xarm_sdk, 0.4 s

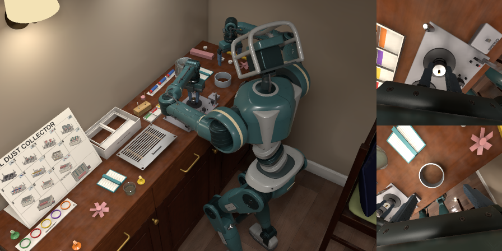R 481 -310 155, 0 1 -100, -26 -96 -1, 110. L 488 -46 41, 0 0 -100, -92 -40 0, 29. Base. Camera -644 1026 1359, 53 -48 -70, -69 -72 -4
right.set_servo_cartesian([481.4, -309.9, 155.2, -179.7, 0.2, -15.3])
right.set_gripper_position(850)
left.set_servo_cartesian([488.1, -45.8, 41.5, 179.8, 0.1, -66.3])
left.set_gripper_position(221)
base.move(0.0, 0.0, 0.0)

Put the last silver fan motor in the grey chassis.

left.set_servo_cartesian([488.0, -46.3, 30.3, 179.8, 0.1, -66.3])
left.set_gripper_position(2)
base.move(-0.1, 0.2, 0.0)
